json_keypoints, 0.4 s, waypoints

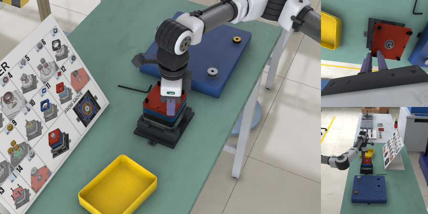R 669 277 117, 0 1 -100, 52 -85 -1, 17. Camera 203 979 1024, 39 -55 -73, -81 -59 1
{"arm": {"points": [669.8, 276.5, 236.6, 659.9, 292.9, 116.7, 679.0, 261.7, 116.5]}}

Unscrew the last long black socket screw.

{"arm": {"points": [670.2, 276.7, 237.6, 675.9, 294.4, 117.6, 663.1, 260.2, 117.5]}}
